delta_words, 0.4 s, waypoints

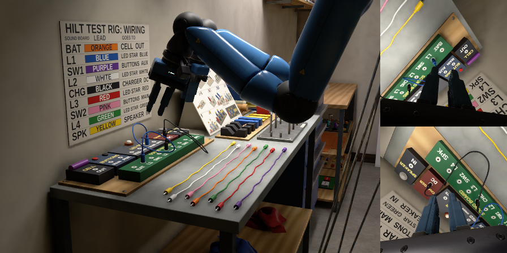R -10 195 1339, -26 95 19, 47 29 -83, 20. L -92 182 1047, -39 92 9, -91 -37 -18, 20. Base. Camera 1236, 0 22 98, 100 1 0

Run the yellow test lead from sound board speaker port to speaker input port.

R right 86 down 22 away 43 tipaway 13 ccw 9 tipright 19 L right 25 down 41 near 52 tipnear 24 cw 7 tipright 3 close 1 B500500500
